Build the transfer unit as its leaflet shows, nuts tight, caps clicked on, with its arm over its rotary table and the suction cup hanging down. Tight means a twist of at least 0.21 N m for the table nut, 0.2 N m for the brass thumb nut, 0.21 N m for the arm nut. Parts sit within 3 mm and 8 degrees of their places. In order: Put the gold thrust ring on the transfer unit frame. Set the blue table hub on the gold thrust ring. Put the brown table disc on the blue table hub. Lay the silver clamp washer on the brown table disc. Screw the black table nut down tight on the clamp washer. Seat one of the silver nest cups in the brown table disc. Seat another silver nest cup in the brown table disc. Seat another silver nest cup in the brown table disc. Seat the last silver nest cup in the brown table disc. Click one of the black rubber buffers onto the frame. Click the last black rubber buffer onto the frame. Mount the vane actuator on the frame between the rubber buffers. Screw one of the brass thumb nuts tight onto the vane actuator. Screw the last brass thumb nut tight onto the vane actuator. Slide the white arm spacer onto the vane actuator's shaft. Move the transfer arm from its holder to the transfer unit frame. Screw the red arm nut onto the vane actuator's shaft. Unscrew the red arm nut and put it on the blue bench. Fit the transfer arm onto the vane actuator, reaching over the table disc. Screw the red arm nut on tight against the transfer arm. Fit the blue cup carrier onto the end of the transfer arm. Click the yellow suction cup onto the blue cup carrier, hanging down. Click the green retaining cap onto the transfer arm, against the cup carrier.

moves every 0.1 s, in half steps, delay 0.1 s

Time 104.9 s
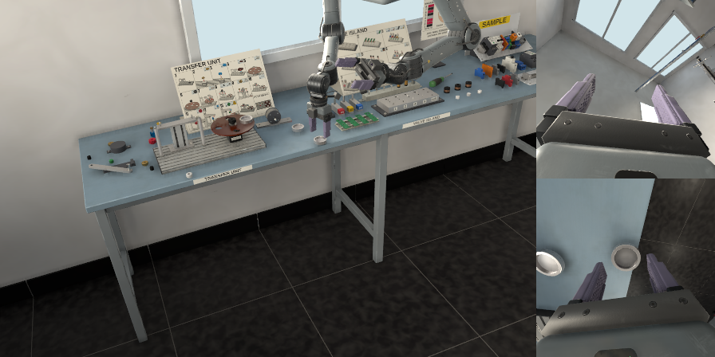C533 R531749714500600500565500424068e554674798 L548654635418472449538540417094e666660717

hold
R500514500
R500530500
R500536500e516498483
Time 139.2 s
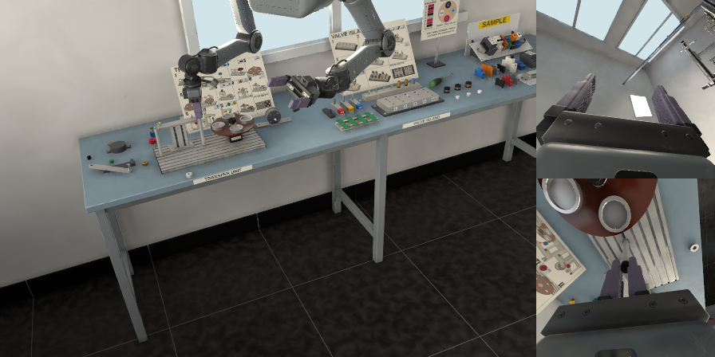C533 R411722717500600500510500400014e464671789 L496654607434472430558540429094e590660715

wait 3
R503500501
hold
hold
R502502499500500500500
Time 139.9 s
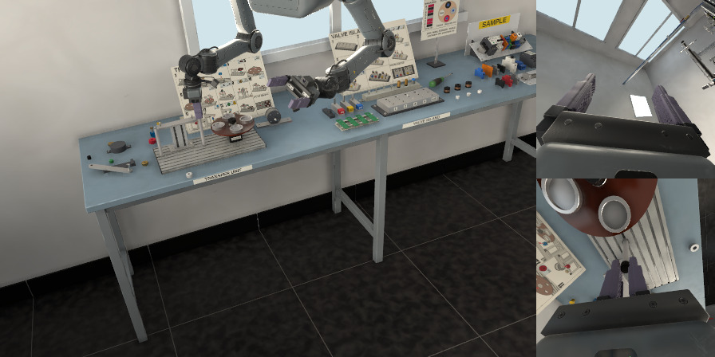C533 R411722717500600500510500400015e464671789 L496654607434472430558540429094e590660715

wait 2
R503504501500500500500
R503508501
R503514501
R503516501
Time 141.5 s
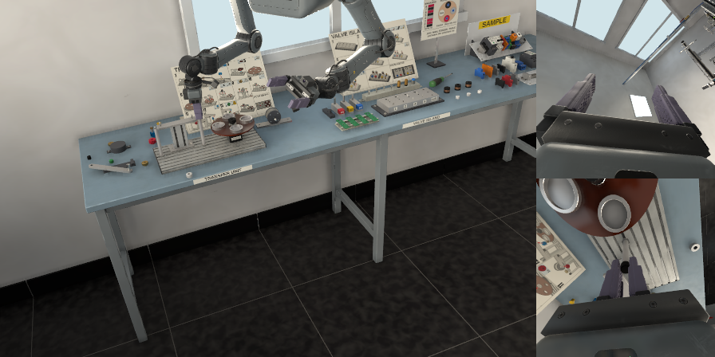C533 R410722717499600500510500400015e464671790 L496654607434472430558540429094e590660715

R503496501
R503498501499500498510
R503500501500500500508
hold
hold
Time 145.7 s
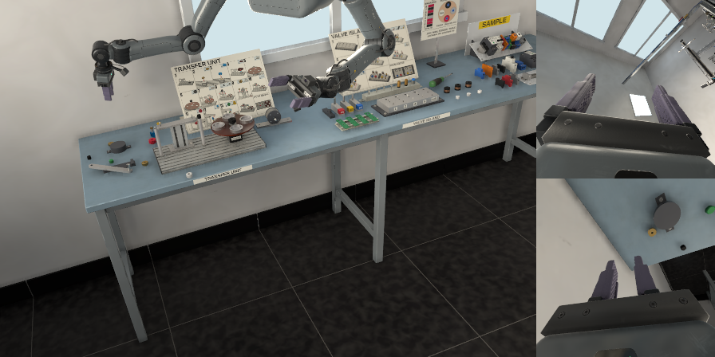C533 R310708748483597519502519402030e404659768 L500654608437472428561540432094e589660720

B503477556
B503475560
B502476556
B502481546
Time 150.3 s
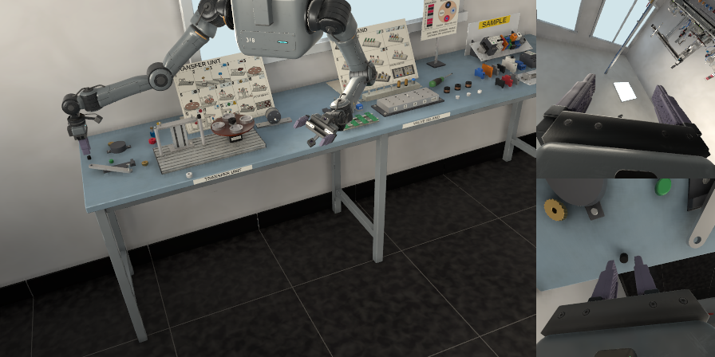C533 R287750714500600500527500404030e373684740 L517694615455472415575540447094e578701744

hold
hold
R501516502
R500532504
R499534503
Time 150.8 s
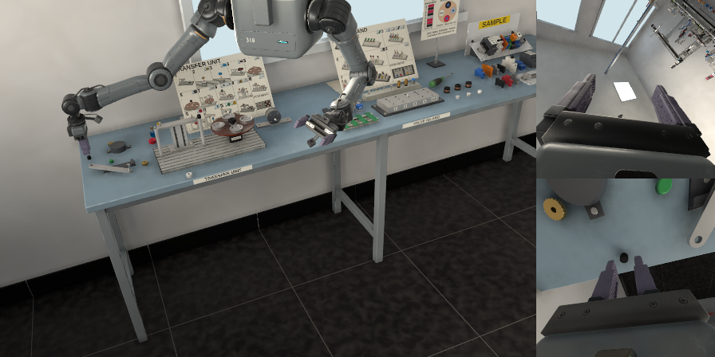C533 R287753714500600500527500404030e373684740 L517694615455472415575540447094e578701744

R498530501
R500522500
R500512500
hold
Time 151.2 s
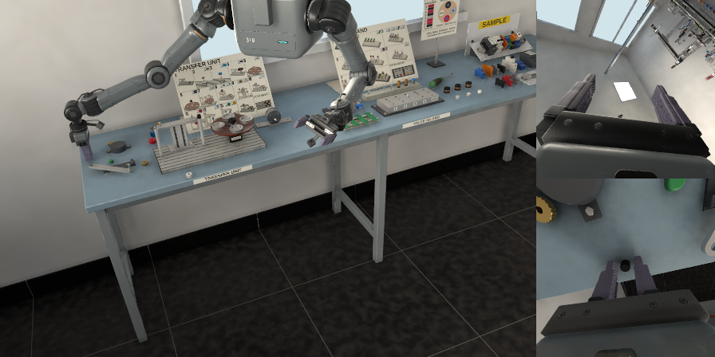C533 R287759715500600500527500404030e371682740 L517694615455472415575540447094e578701744

hold
R500500500500500500470
hold
hold
hold
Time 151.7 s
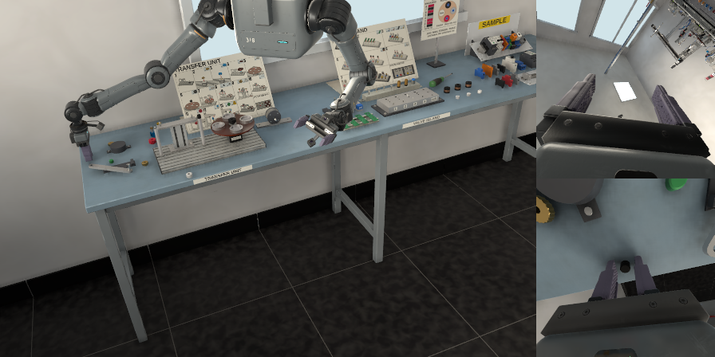C533 R287759715500600500527500404026e371682740 L517694615455472415575540447094e578701744

hold
hold
hold
hold
R502486499
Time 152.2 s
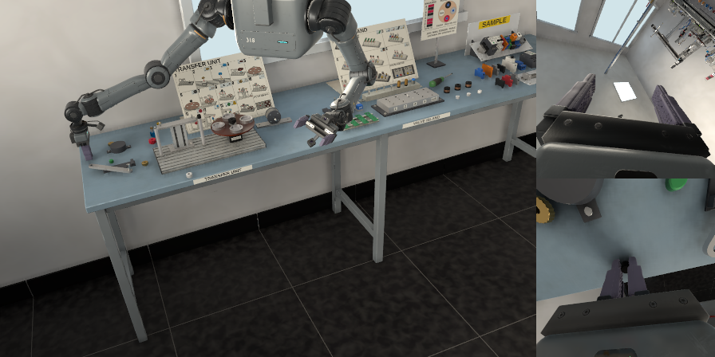C533 R287759715500600500527500404013e371682740 L517694615455472415575540447094e578701744

R504474498496498502500
R508474494490494503500
R514482493487492504500
R513488494488494504500
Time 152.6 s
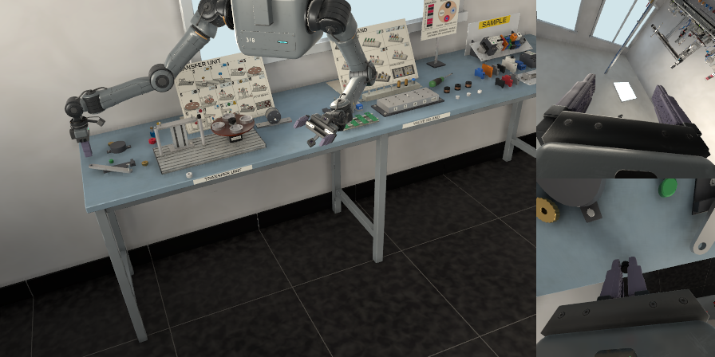C533 R289754713498600493530494405013e377688741 L517694615455472415575540447094e578701744

R509494496494496501500
R501496497498498501500
hold
R500500500
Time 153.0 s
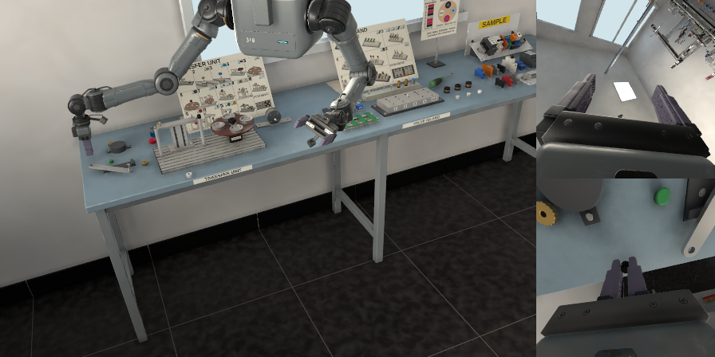C533 R290753713497600491532492406013e379690741 L517694615455472415575540447094e578701744

hold
hold
R500494500e501494502 L500494500e500492500
R500482500e501482502 L500482500e500482500
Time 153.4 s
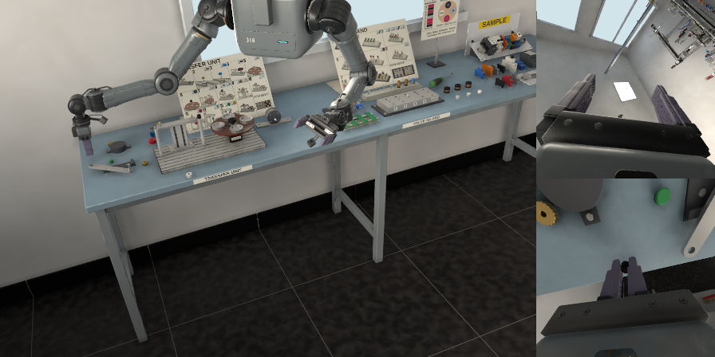C533 R290752713497600491532492406013e379690741 L517694615455472415575540447094e578700744

R500470500e500470500 L500470500e500468500
R500460500e500462500 L500460500e500460500
R500450500e502460499 L500450500e502458499
R500452500e502460499 L500452500e502458499
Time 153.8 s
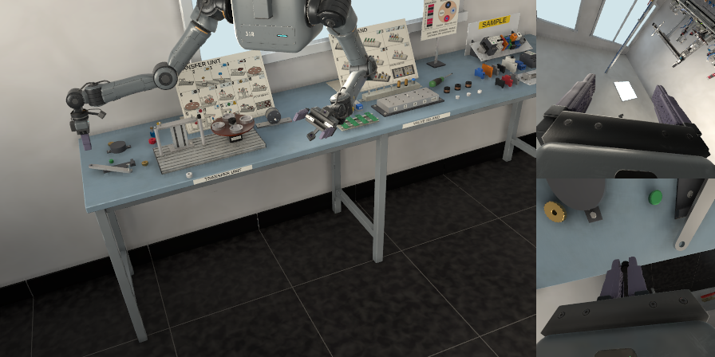C533 R290743713497600491532492406013e379682741 L517685615455472415575540447094e579693744

R500456500e500460500 L500456500e500460500
R500460500e500460500 L500460500e500460500
R500460500e500460500 L500462500e500460500
R500460500e500460500 L500462500e500460500
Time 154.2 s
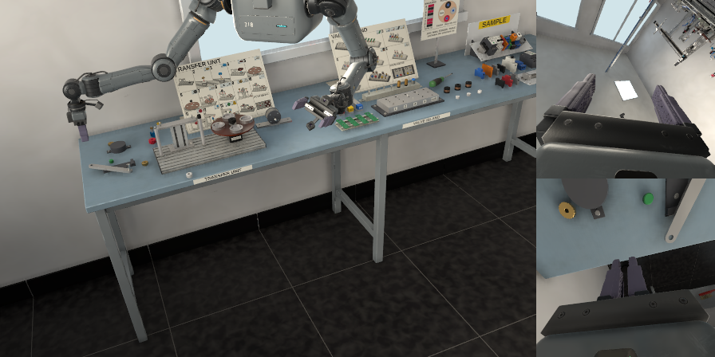C533 R290734713497600491532492406013e379673741 L517676615455472415575540447094e579684744

R500460500e500460500 L500458500e500460500
R500462500e500460500 L500462500e500460500
R500460500e500460500 L500460500e500460500
R500460500e500460500 L500460500e500460500
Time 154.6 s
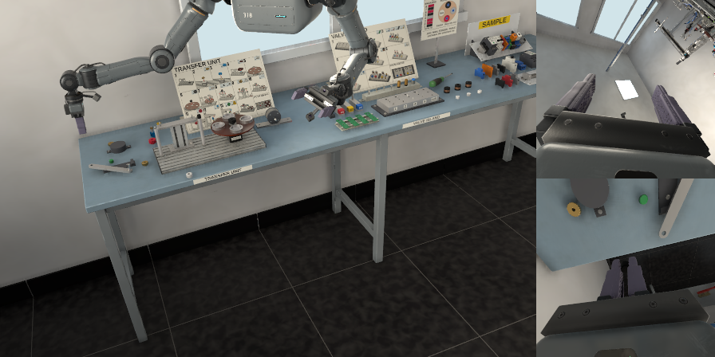C533 R290725713497600491532492406013e379664741 L517667615455472415575540447094e579675744

R500460500e500460500 L500460500e500460500
R500462500e500460500 L500462500e500460500
R500462500e500460500 L500460500e500460500
R500462500e500460500 L500462500e498460501
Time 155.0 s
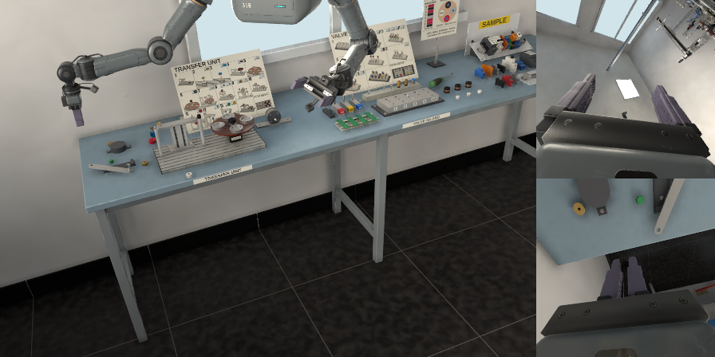C533 R290716713497600491532492406013e379656741 L517658615455472415575540447094e579666744

R500470500e500460500 L500470500e498460501
R500482500e498468501 L500482500e497470499
hold
R500498500
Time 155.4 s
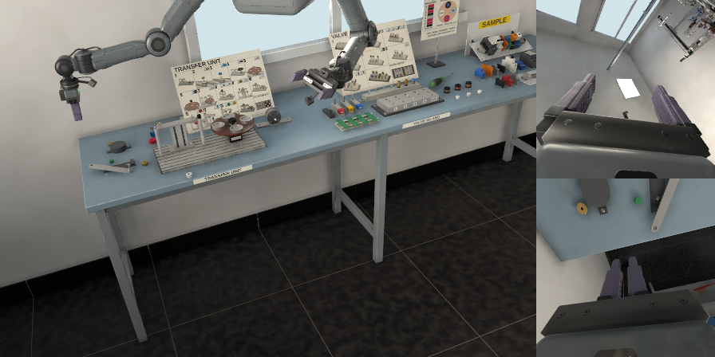C533 R290712713497600491532492406013e379649741 L517654615455472415575540447094e578660744

hold
hold
hold
R542518490490496503500
R585534482485494505500
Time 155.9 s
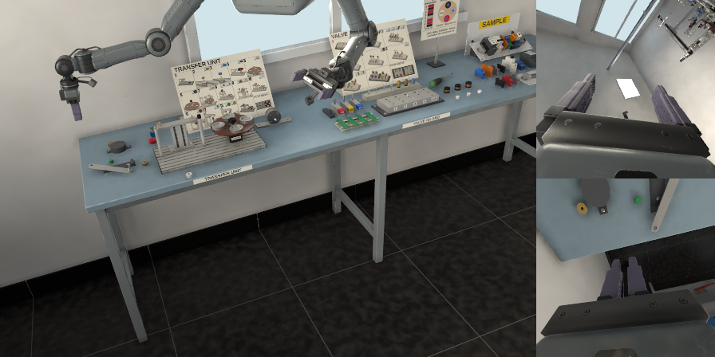C533 R290712713496599490533491406013e383653740 L517654615455472415575540447094e578660744

R609540486487496504500
R603526487488498504500
R601514488492500502500
R607510487496502502500
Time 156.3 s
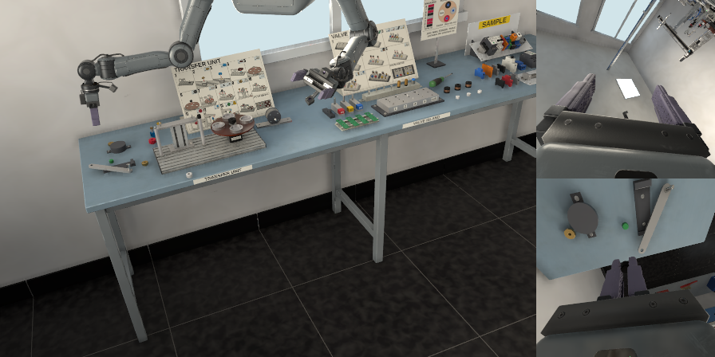C533 R312718709493598479536483408013e408667739 L517654615455472415575540447094e578660744

R611504485501504502500
R608498484503506501500
R606494485506506499500
R606492485510506497500
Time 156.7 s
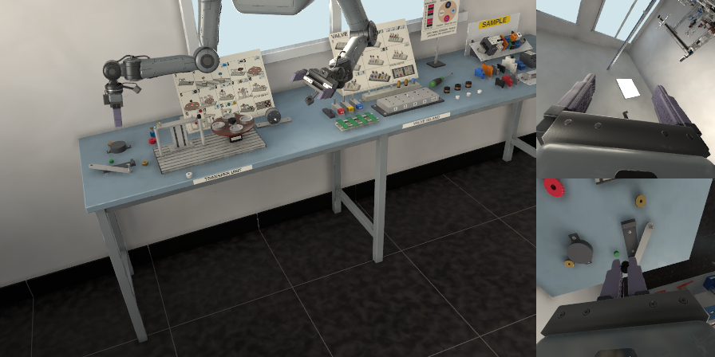C533 R336719706491598480533484407013e430672745 L517653615455472415575540447094e578660744

R608490484515506495500
R607490482518506491500
R599496484519504488500
R583502488518502487500
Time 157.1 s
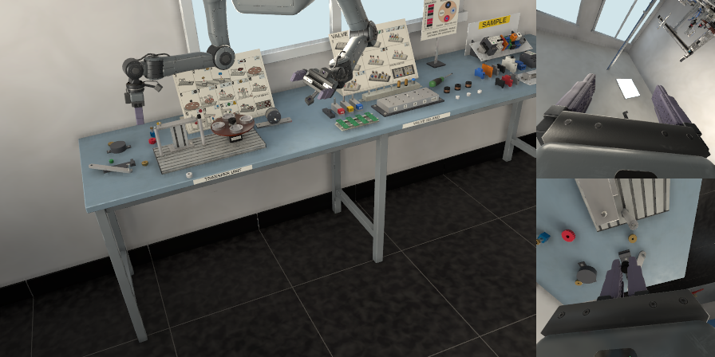C533 R360717703494600492528494404013e436674760 L517654615455472415575540447094e578660744

R548508494513502489500
R515512499
R500508500
hold
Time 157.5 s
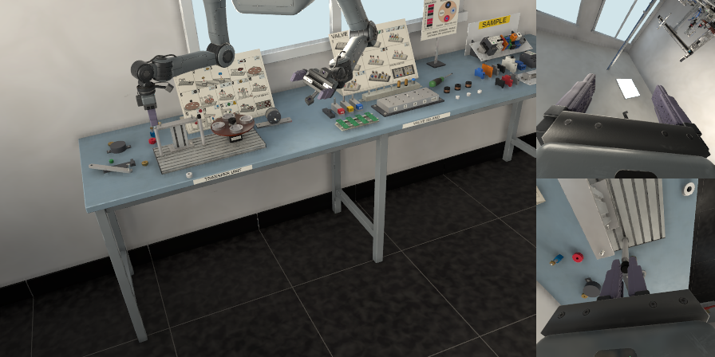C533 R369718702500600500527500404014e435674762 L517653615455472415575540447094e578660744

hold
hold
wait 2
R497502499
hold
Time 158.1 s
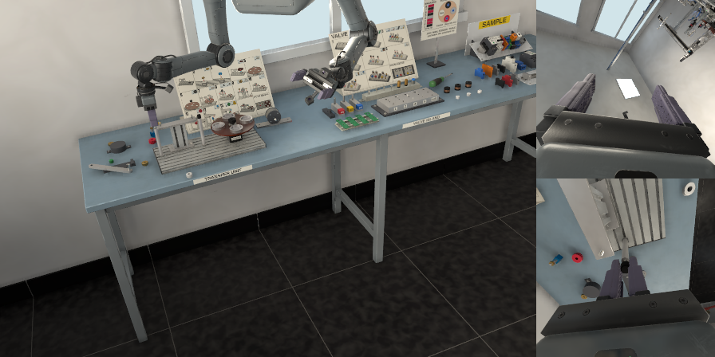C533 R368719701500600500527500404015e435674762 L517653615455472415575540447094e578660744

hold
hold
R501506502
R504512503
R504514503
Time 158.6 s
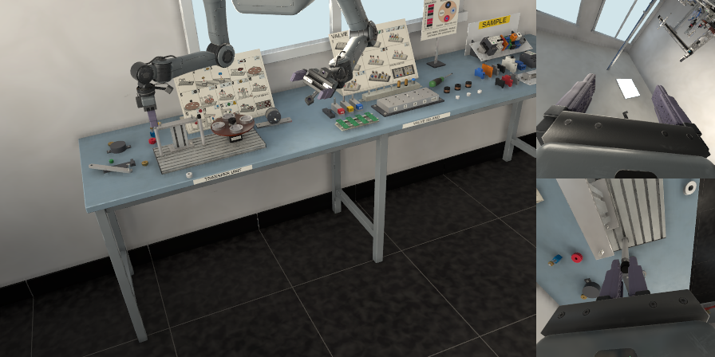C533 R368720702500600500527500404015e435674762 L517653615455472415575540447094e578660744

R501510502
R500506500
hold
hold
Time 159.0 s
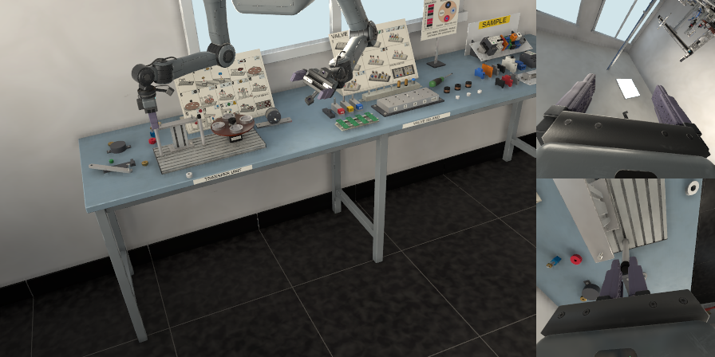C533 R369722702500600500527500404015e436674762 L517653615455472415575540447094e578660744

hold
R500504500
R500508500
R500512500
R501516502
R503518501
R501518502
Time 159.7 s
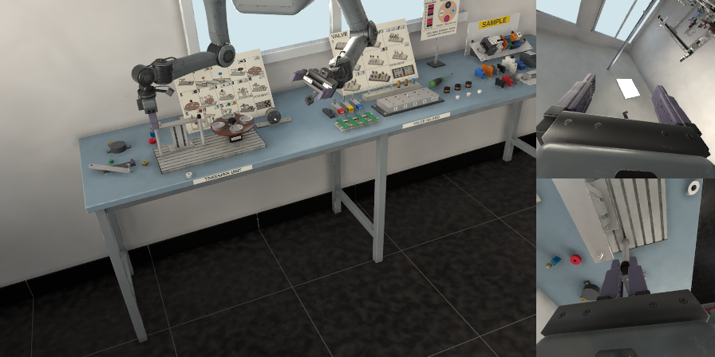C533 R368722702500600500527500404015e436674762 L517654615455472415575540447094e578660744

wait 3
R501506502
R501496502
R501494502
hold
hold
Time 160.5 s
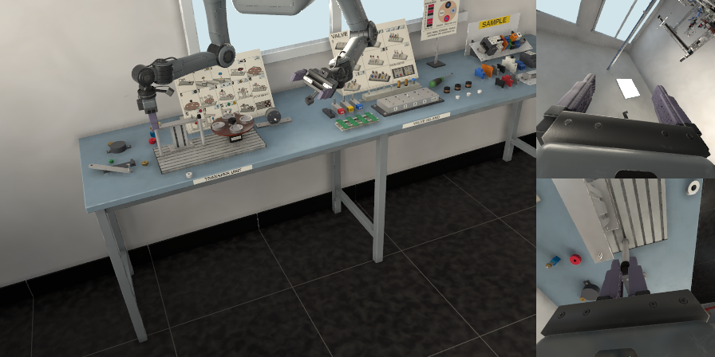C533 R368722702500600499527500404015e436674762 L517653615455472415575540447094e578660744

R500496500
R500500500502500499510
R501500502500500500508
R501500502500500500500
hold
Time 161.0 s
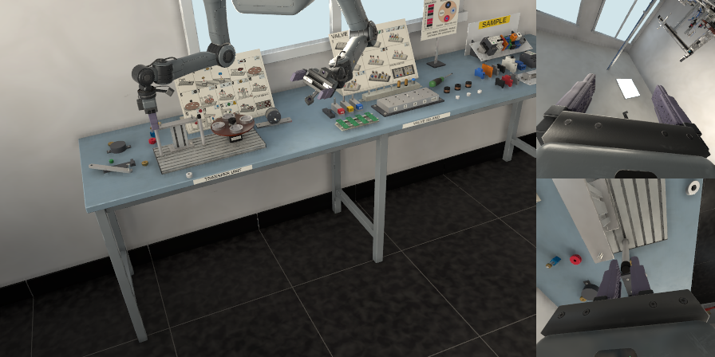C533 R369722702500600500527500404025e436674762 L517653615455472415575540447094e578660744

hold
hold
hold
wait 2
R500480500
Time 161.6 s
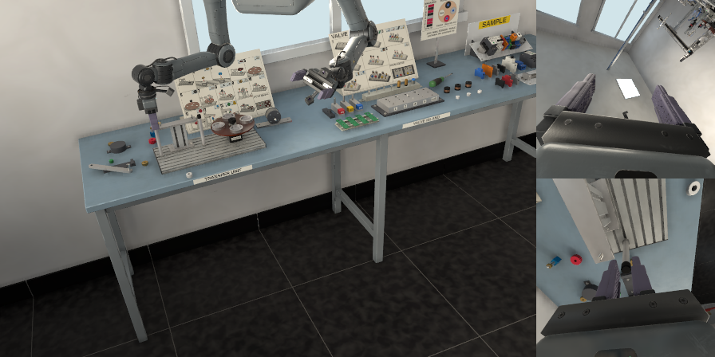C533 R369722702500600500527500404023e436674762 L517653615455472415575540447094e578660744

R501460502499498503500
R504460504497496508500
R509472509497494513500
R509484509496494511500
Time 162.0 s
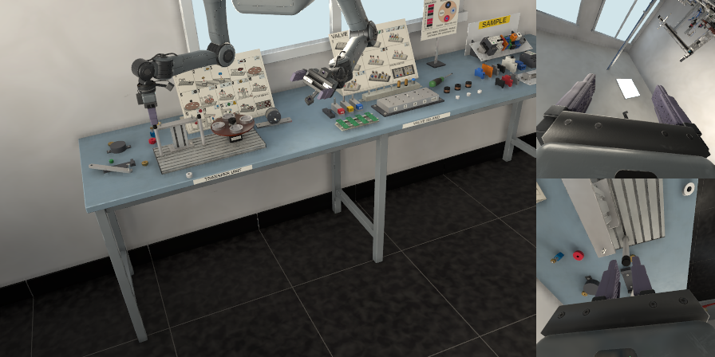C533 R369715702496600498529500404023e436674767 L517653615455472415575540447094e578660744

R505492506497494508500
hold
hold
hold
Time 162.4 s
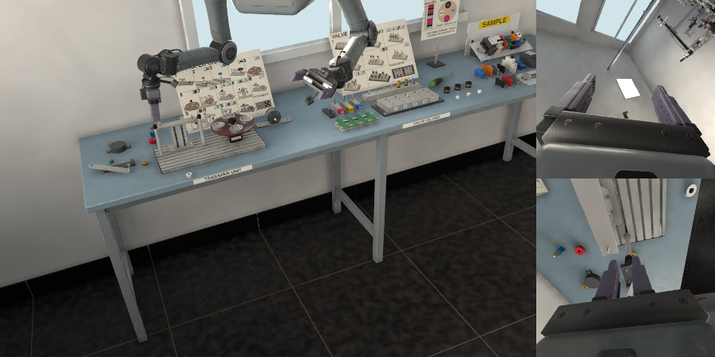C533 R370713704491600497532500405023e437673770 L517653615455472415575540447094e578660744

B498502497
B493509488
B485518474
B477528461
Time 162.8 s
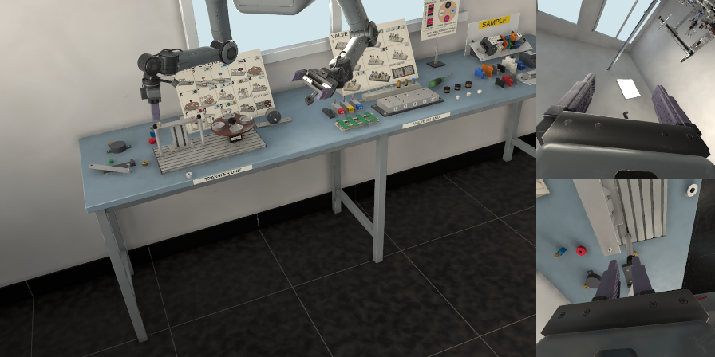C533 R372713707491600497530500404023e443673773 L516653615453472416573540445094e583660742

B471536451
B466543443
B463547436
B462550432
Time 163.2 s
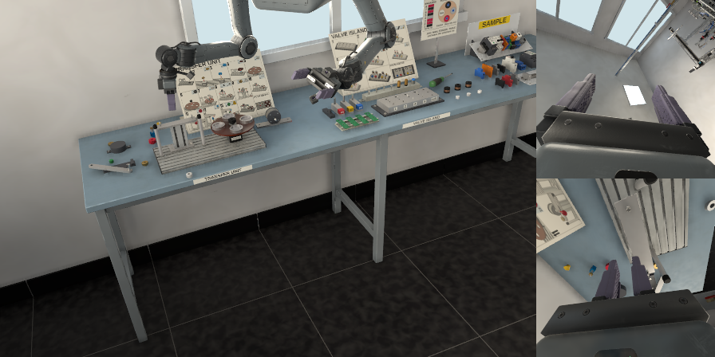C533 R389713732491600499514500401023e471673787 L517653619440472425564540434094e604660733

B462550432
B463549434
B465545439
B469540446
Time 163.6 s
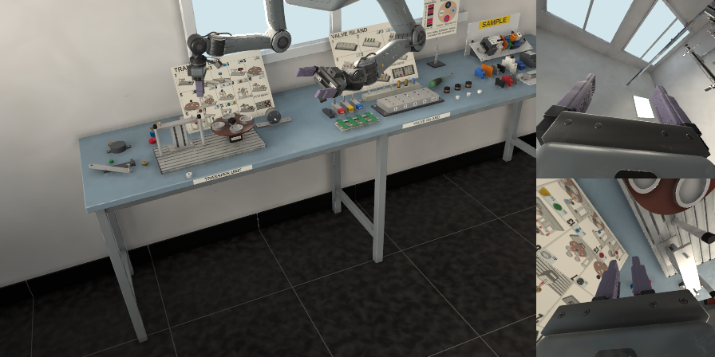C533 R416713759491600500494500400023e507673796 L518654622426472439549540423094e626660716

B475532456
B482524467
R496498500 B489514480
B495505492
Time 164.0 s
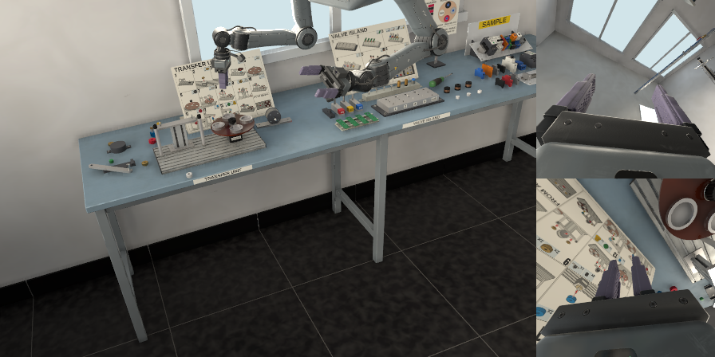C533 R435713772491600502481500402023e526673797 L519654624419472448539540417094e636660705

hold
hold
hold
hold
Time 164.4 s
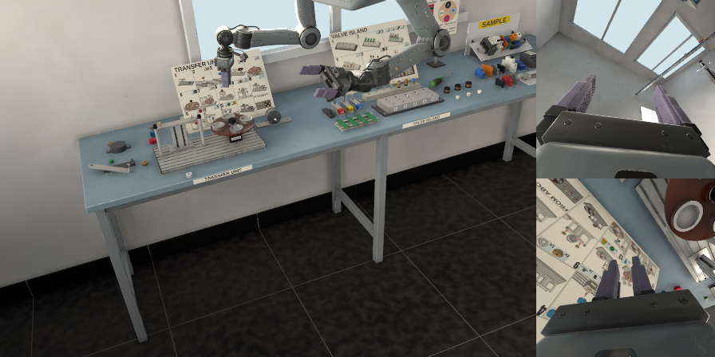C533 R435713773491600502481500402023e526673798 L519653624419472449538540417094e636660706

hold
R506504499500498500531
R541522493501488497500
R580540485503478496500
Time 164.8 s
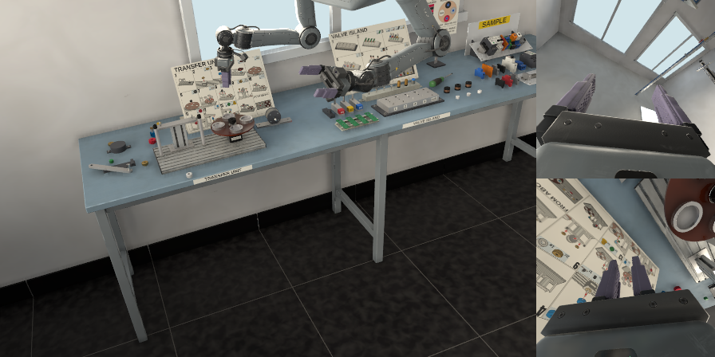C533 R437714773491600502482500402023e530673798 L519653624419472449538540417094e636660705

R597550483503476496500
R594548482502476495500
R590546484502474495500
R592548483501474493500
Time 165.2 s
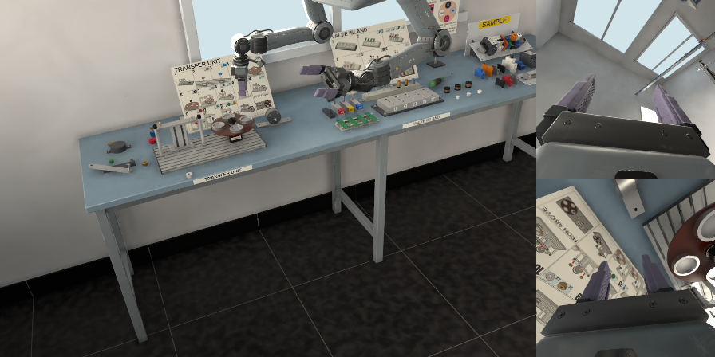C533 R457724769494600502501502400054e544669807 L519653624419472449538540417094e636660705

R596548486499474494500
R593544485497474495500
R577536488497480495500
R554526491497486495500
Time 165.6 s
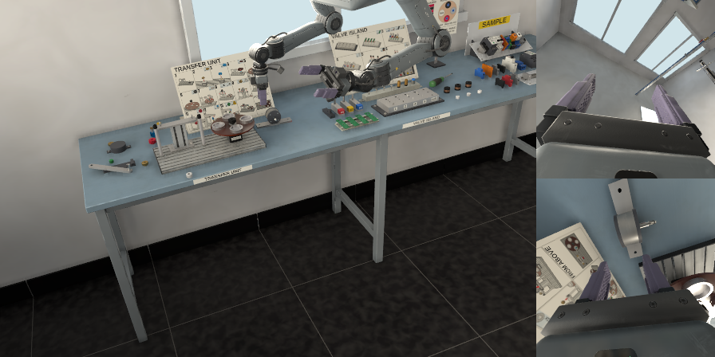C533 R477735766498600501520502402054e554663815 L519653624419472449538540417094e636660705

R531514496498492496500
R519508497499496498500
R508504498499498498500
hold
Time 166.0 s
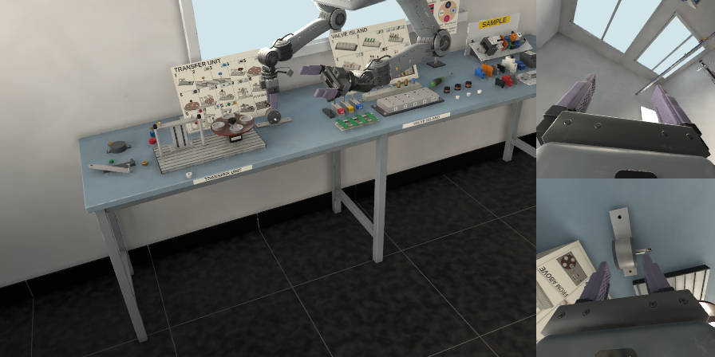C533 R484738765500600500526500403054e556661816 L519653624419472449538540417094e636660705

hold
hold
hold
hold
hold
